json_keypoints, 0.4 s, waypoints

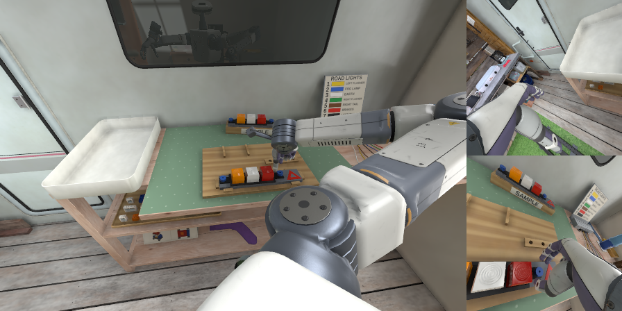R 217 -601 98, 0 0 -100, 12 -99 0, 38, tips 15 20 124, 24 73 125, 6 73 125, -10 41 66, -22 39 59. L 625 2 258, 0 0 -100, -100 0 0, 96, tips 15 12 123, 21 -106 124, 4 -106 125, -13 -107 122, -28 -104 102. Base. Head -59 39. Camera 94 -73 553, 40 -67 -63, -86 -52 0
{"right": {"points": [217.3, -601.4, 217.8, 213.8, -572.8, 97.7, 220.9, -630.2, 97.8], "thumb": [14.9, 20.2, 124.2], "index": [23.7, 73.2, 125.1], "middle": [6.2, 72.9, 125.3], "ring": [-9.9, 40.6, 65.5], "little": [-21.7, 39.3, 58.7]}, "left": {"points": [624.8, 2.3, 378.0, 566.8, 2.2, 258.0, 682.8, 2.3, 258.0], "thumb": [15.1, 12.0, 123.1], "index": [21.1, -105.7, 124.2], "middle": [4.0, -106.2, 125.3], "ring": [-12.5, -106.9, 121.6], "little": [-28.1, -104.4, 102.2]}, "base": [0.0, 0.0, 0.000], "head": [-1.026, 0.675]}

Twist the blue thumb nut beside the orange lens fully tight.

{"right": {"points": [302.0, -534.0, 242.9, 285.8, -510.4, 122.8, 317.6, -558.7, 123.0], "thumb": [14.7, 20.1, 124.2], "index": [23.7, 73.1, 125.1], "middle": [7.0, 73.2, 125.4], "ring": [-10.0, 40.5, 65.4], "little": [-21.4, 39.4, 58.9]}, "left": {"points": [625.0, 2.2, 377.9, 567.0, 2.2, 257.9, 683.0, 2.2, 257.9]}, "base": [0.0, 0.1, 0.000]}
